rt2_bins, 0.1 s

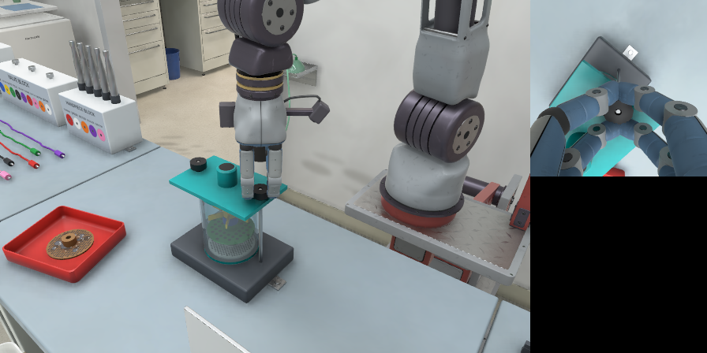R 704 -116 178, 0 -1 -100, 74 67 -1, 0, tips 19 -4 146, 18 3 146, -18 4 146, -18 -2 145. Base. Camera 1080 207 511, -65 -54 -53, -64 77 0

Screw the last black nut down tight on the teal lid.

0 128 128 128 128 128 87 254 128 129 127 128 127 128 128 127 127 128 128 127 128 128 128
